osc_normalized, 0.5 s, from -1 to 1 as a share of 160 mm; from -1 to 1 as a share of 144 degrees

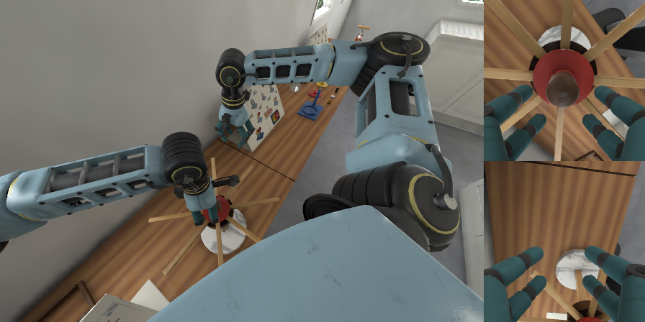R 442 -237 341, 0 0 -100, -88 -47 0, 42, tips 18 -29 131, 19 29 131, -19 29 131, -19 -29 131. L 298 -52 303, 0 0 -100, -93 36 0, 64, tips 18 39 131, 19 -41 131, -19 -29 131, -19 29 131. Base. Camera 114 -43 738, 48 -33 -81, -56 -83 0

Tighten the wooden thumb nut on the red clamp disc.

[0.000, 0.000, 0.000, 0.000, 0.000, 0.000, 0.24, 0.000, 0.000, 0.000, 0.000, 0.000, 0.000, 0.000, 0.000, 0.000, 0.000, 0.000, 0.000, -0.003, -0.001, 0.028, 0.000, 0.000, 0.000, -0.26, 0.000, -0.018, 0.003, 0.000, 0.037, 0.001, 0.000, 0.000, 0.000, 0.000, 0.002, 0.006, 0.000, 0.000, 0.000]
